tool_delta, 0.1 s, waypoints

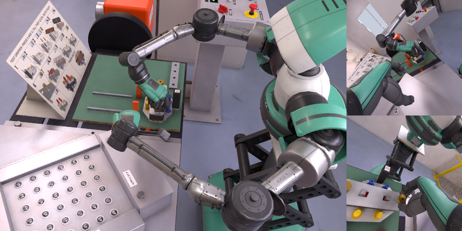R 3 858 848, 0 100 1, 93 1 -37, 17, tips 15 29 124, 24 62 126, 6 59 125, -10 43 56, -22 41 51. L -67 772 637, -1 98 21, 2 21 -98, 67, tips 15 -6 125, 24 -88 126, 6 -88 125, -10 -40 66, -21 -39 59. Base. Camera 951, 5 73 68, 100 -7 0

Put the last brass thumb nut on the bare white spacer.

R500500500500499549486t502513497i499492497m500496498r500500500l501499501 L500499500499501500499t500500500i500500500m500500500r500500500l500500499 B500500500
